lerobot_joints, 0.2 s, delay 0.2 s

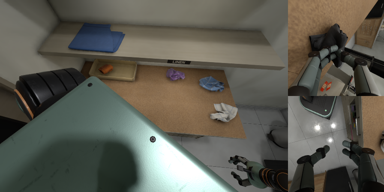R joints -18 45 121 47 -91 -2, 340 -342 988, 4 10 -99, 91 41 7, 32, tips 0 -25 145, 12 24 147, -12 24 146. L joints -29 50 54 113 -82 33, 145 472 861, 3 -75 -66, 3 -65 76, 0, tips 0 8 144, 12 -3 146, -12 -4 147. Torso joints 891. Base. Head 40 62. Camera 101 42 1633, 36 30 -88, 64 -77 0
{"right_j1.pos": -17.7, "right_j2.pos": 44.7, "right_j3.pos": 121.3, "right_j4.pos": 46.9, "right_j5.pos": -91.2, "right_j6.pos": -2.5, "right_grip.pos": 25, "right_thumb_x.pos": 0.0, "right_thumb_y.pos": -25.0, "right_thumb_z.pos": 145.4, "right_index_x.pos": 11.5, "right_index_y.pos": 24.3, "right_index_z.pos": 146.8, "right_middle_x.pos": -11.5, "right_middle_y.pos": 24.0, "right_middle_z.pos": 146.3, "left_j1.pos": -29.1, "left_j2.pos": 50.5, "left_j3.pos": 53.6, "left_j4.pos": 112.9, "left_j5.pos": -81.8, "left_j6.pos": 32.9, "left_grip.pos": 0, "left_thumb_x.pos": 0.0, "left_thumb_y.pos": 8.4, "left_thumb_z.pos": 144.5, "left_index_x.pos": 11.5, "left_index_y.pos": -3.2, "left_index_z.pos": 145.9, "left_middle_x.pos": -11.5, "left_middle_y.pos": -4.4, "left_middle_z.pos": 147.0, "t1.pos": 890.6, "forward.pos": 0.0, "left.pos": 0.0, "turn_left.pos": 0.0, "pan.pos": 39.9, "tilt.pos": 61.9}

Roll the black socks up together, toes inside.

{"right_j1.pos": -17.7, "right_j2.pos": 44.7, "right_j3.pos": 121.3, "right_j4.pos": 46.9, "right_j5.pos": -91.2, "right_j6.pos": -2.5, "right_grip.pos": 26, "right_thumb_x.pos": 0.0, "right_thumb_y.pos": -24.9, "right_thumb_z.pos": 145.4, "right_index_x.pos": 11.5, "right_index_y.pos": 24.4, "right_index_z.pos": 146.9, "right_middle_x.pos": -11.5, "right_middle_y.pos": 24.7, "right_middle_z.pos": 146.8, "left_j1.pos": -25.4, "left_j2.pos": 49.2, "left_j3.pos": 48.6, "left_j4.pos": 110.6, "left_j5.pos": -85.3, "left_j6.pos": 30.7, "left_grip.pos": 0, "left_thumb_x.pos": 0.0, "left_thumb_y.pos": -13.3, "left_thumb_z.pos": 131.7, "left_index_x.pos": 11.5, "left_index_y.pos": 13.4, "left_index_z.pos": 136.4, "left_middle_x.pos": -11.5, "left_middle_y.pos": 15.5, "left_middle_z.pos": 136.4, "t1.pos": 890.6, "forward.pos": -0.1, "left.pos": 0.0, "turn_left.pos": 0.0, "pan.pos": 39.9, "tilt.pos": 61.9}
